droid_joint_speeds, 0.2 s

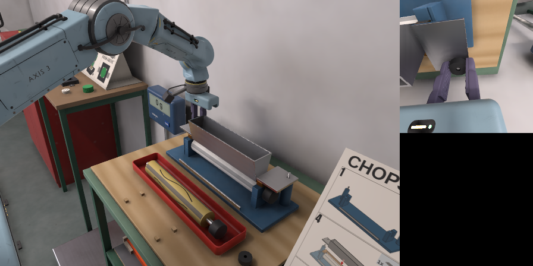R joints -14 65 5 54 -25 72 -8, 720 185 116, 0 0 -100, -10 99 0, 25. Torso joints 579. Base. Camera 213 -495 533, 53 69 -49, 79 -61 1

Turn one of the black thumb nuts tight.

[-0.17, 0.07, -0.45, -0.17, 0.42, 0.11, 1.84, 1.00, 0.000, 0.000, 0.000, 0.00]
